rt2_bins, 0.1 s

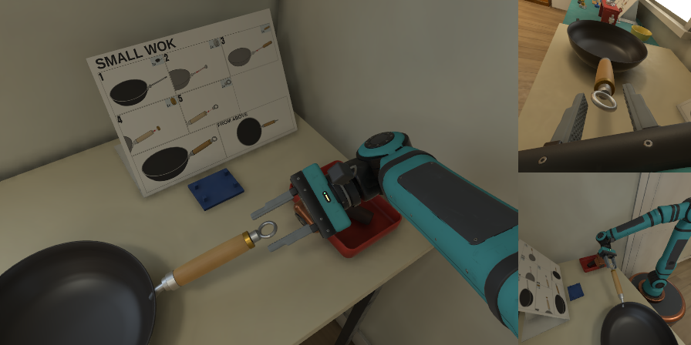R 554 48 146, 0 94 -34, 87 16 46, 46. Camera 247 205 657, 61 -28 -74, -39 -92 3

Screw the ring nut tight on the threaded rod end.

0 128 128 128 126 89 142 149
